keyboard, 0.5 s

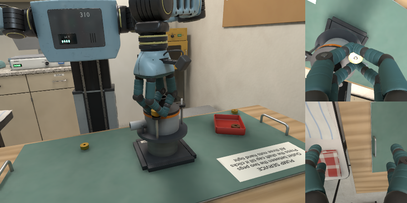R -460 79 423, 0 100 0, 99 0 17, 112, tips 19 -66 131, 19 66 131, -19 66 131, -19 -66 131. L 1 165 419, 0 100 0, -74 0 -67, 0, tips 19 0 127, 19 -7 132, -19 -4 131, -19 4 130. Base. Camera 322, -1 33 94, 100 4 0

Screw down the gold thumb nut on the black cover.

L> e60
